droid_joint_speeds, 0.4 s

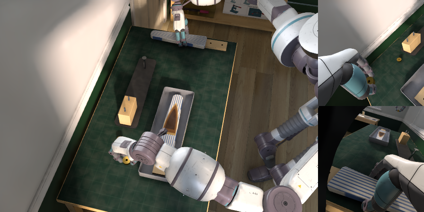R joints -10 73 36 81 117 -92 -75, 408 -707 30, -26 15 -95, 50 87 0, 67, tips 21 12 153, 30 100 155, 6 99 155. L joints 117 33 -76 76 87 -65 -4, 907 80 264, 0 1 -100, -69 72 0, 21, tips 21 -39 153, 29 -80 154, 6 -82 154. Torso joints 406. Base. Camera 942 725 1503, -14 -56 -82, -96 27 -2

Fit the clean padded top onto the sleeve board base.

[-0.06, -0.13, 0.34, 0.36, -0.07, 0.08, 0.62, 0.56, 0.000, 0.000, 0.000, 0.000, 0.000, 0.000, 0.000, 0.000, 0.000, 0.00, 0.00, 0.00, 0.00, 0.00, 0.00, 0.00, 0.95, 0.000, 0.000, 0.000, 0.000, 0.000, 0.000, 0.000, 0.000, 0.000, -0.001, 0.000, 0.000, 0.000]
